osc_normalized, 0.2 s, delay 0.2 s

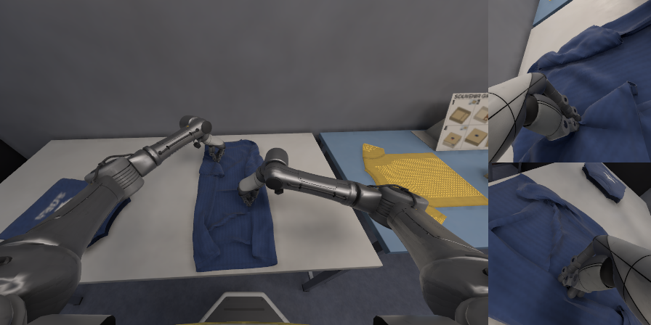R 506 -28 23, 0 -14 -99, -3 99 -14, 0, tips 20 56 133, 29 59 137, 5 41 129, -11 51 131. L 753 143 24, -5 13 -99, -37 92 14, 0, tips 17 -44 135, 26 -54 136, 6 -53 137, -11 -52 131. Base. Head 0 46. Camera 137 0 645, 69 0 -72, 0 -100 0

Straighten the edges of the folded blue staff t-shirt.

[0.000, 0.010, 0.017, 0.000, 0.000, 0.000, 1.00, 0.000, 0.000, 0.000, 0.000, 0.000, 0.000, 0.000, 0.000, 0.000, 0.000, 0.000, 0.000, 0.001, -0.006, 0.019, 0.000, 0.000, 0.000, 1.00, 0.000, 0.000, 0.000, 0.000, 0.000, 0.000, 0.000, 0.000, 0.000, 0.000, 0.000, 0.000, 0.000, 0.000, 0.000, 0.000, 0.000]
